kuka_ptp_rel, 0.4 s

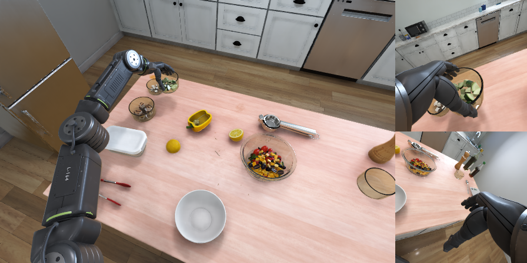R joints 155 14 -106 120 -70 70 -81, 346 36 1216, 0 0 -100, 100 0 0, 81, tips 13 -10 103, 18 89 104, 3 90 105, -11 90 102, -24 88 86. L joints 96 84 -88 35 106 -55 3, 431 779 1076, 33 -24 -91, -64 -77 -3, 81, tips 12 7 104, 19 -96 100, 3 -93 105, -11 -90 102, -23 -85 87. Torso joints 741. Camera 299 104 1651, 21 54 -81, 92 -39 -3

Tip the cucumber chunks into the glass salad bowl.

L: PTP_REL {A1 0.55, A2 0.33, A3 0.26, A4 1.69, A5 -0.89, A6 -0.61, A7 -0.02}
L: GRIP(73.8)
L: SET_thumb({thumb_x 0.6, thumb_y 1.0, thumb_z -0.1})
L: SET_index({index_x -1.3, index_y 1.2, index_z -0.2})
